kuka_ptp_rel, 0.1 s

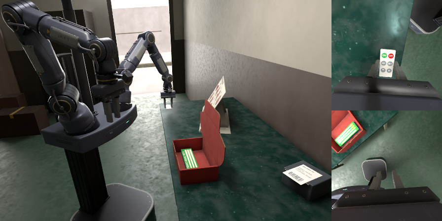R joints -35 6 -36 107 -18 69 6, 378 -267 349, 0 0 -100, 0 -100 0, 30. L joints 78 34 7 102 -25 27 -112, 182 582 58, -2 -1 -100, -87 -50 2, 39. Torso joints 571. Base. Camera 837 -777 622, -42 83 -37, 90 43 -6

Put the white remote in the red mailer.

L: PTP_REL {A1 -5.20, A2 -1.27, A3 -2.15, A4 2.99, A5 -1.60, A6 -0.77, A7 5.31}
L: GRIP(29.1)
